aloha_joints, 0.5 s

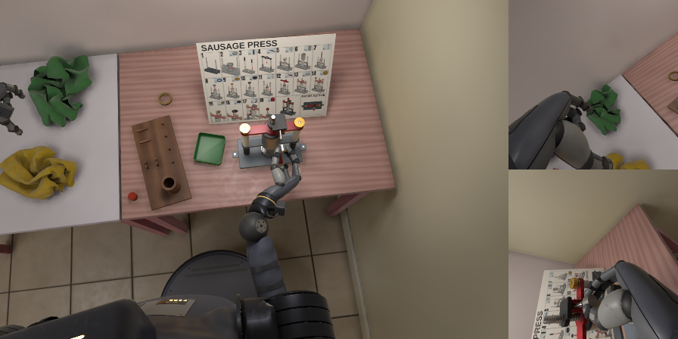R joints -23 2 -10 122 118 50 -5, 456 -279 976, 100 0 -1, -1 -88 -47, 11, tips 15 33 124, 24 58 125, 6 61 125, -10 43 56, -22 41 51. L joints 95 66 -102 98 68 -53 41, 599 360 1071, 0 0 -100, -100 0 0, 56, tips 15 2 124, 15 -95 125, 6 -43 74, -10 -40 66, -21 -39 60. Torso joints 796. Base. Camera 169 -174 1869, 27 -3 -96, -11 -99 0
[1.662, 1.150, -1.778, 1.702, 1.188, -0.917, 0.710, 0.58, 0.015, 0.002, 0.124, 0.015, -0.095, 0.125, 0.006, -0.043, 0.074, -0.010, -0.040, 0.066, -0.021, -0.039, 0.060, -0.407, 0.032, -0.175, 2.132, 2.066, 0.875, -0.086, 0.12, 0.015, 0.033, 0.124, 0.024, 0.058, 0.125, 0.006, 0.061, 0.125, -0.010, 0.043, 0.056, -0.022, 0.041, 0.051, 0.796, 0.000, 0.000, 0.000]

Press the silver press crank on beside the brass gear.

[1.662, 1.150, -1.778, 1.703, 1.187, -0.916, 0.710, 0.58, 0.015, 0.001, 0.124, 0.015, -0.095, 0.125, 0.006, -0.044, 0.074, -0.010, -0.040, 0.066, -0.021, -0.040, 0.060, -0.306, 0.126, -0.277, 2.075, 2.018, 1.061, -0.108, 0.00, 0.018, 0.057, 0.115, 0.021, 0.046, 0.121, 0.006, 0.049, 0.119, -0.010, 0.043, 0.056, -0.021, 0.041, 0.052, 0.796, 0.000, 0.000, 0.000]
